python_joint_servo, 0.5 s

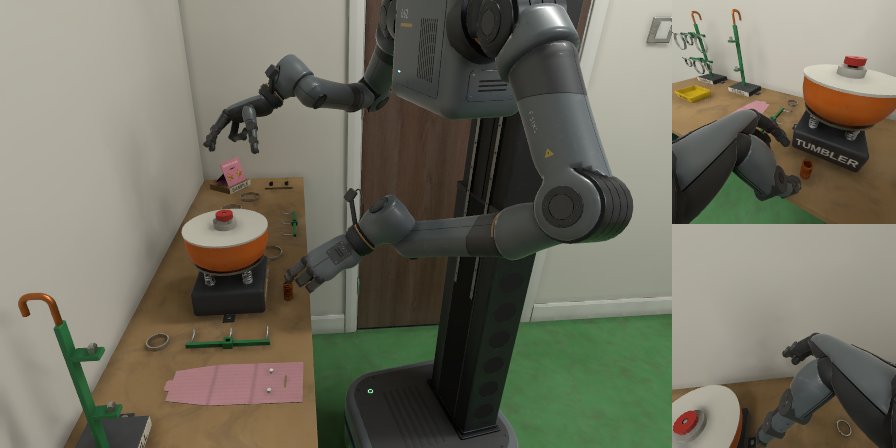R joints -5 47 -28 137 3 -68 98, 495 -176 294, 32 48 -81, 83 -56 0, 96, tips 17 -13 122, 29 106 123, 6 107 125, -13 40 66. L joints -3 47 -69 110 -45 -53 148, 381 82 80, 34 -52 -78, -84 -55 1, 29, tips 17 -15 124, 26 -77 125, 6 -44 75, -13 -40 67. Torso joints 802. Base. Camera 505 837 579, -22 -87 -44, -97 25 0
right.servo_j([-0.094, 0.822, -0.481, 2.399, 0.052, -1.179, 1.714])
right.gripper.move(0.096)
right.move_thumb(0.017, -0.013, 0.122)
right.move_index(0.029, 0.106, 0.123)
right.move_middle(0.006, 0.107, 0.125)
right.move_ring(-0.013, 0.040, 0.066)
left.servo_j([-0.046, 0.829, -1.201, 1.912, -0.784, -0.918, 2.589])
left.gripper.move(0.029)
left.move_thumb(0.017, -0.015, 0.124)
left.move_index(0.026, -0.077, 0.125)
left.move_middle(0.006, -0.044, 0.075)
left.move_ring(-0.013, -0.040, 0.067)
torso.move(0.802)
base.move(0.000, 0.000, 0.000)

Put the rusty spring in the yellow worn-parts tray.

right.servo_j([-0.094, 0.822, -0.480, 2.400, 0.053, -1.179, 1.714])
right.move_thumb(0.017, -0.012, 0.122)
left.servo_j([0.019, 0.732, -1.227, 1.762, -0.786, -0.889, 2.622])
left.gripper.move(0.017)
left.move_thumb(0.017, -0.024, 0.123)
left.move_index(0.025, -0.070, 0.125)
left.move_middle(0.006, -0.044, 0.074)
left.move_ring(-0.013, -0.040, 0.066)
